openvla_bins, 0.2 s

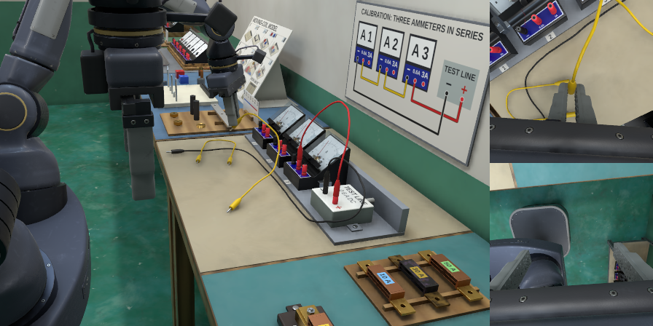R -111 -2 481, -3 91 41, 28 40 -87, 110. L -26 -105 1108, 16 90 40, -34 43 -84, 10. Base. Camera 479, 3 -91 -40

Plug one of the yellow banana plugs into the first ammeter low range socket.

128 128 128 128 128 128 255 136 111 163 116 135 96 0 128 128 128
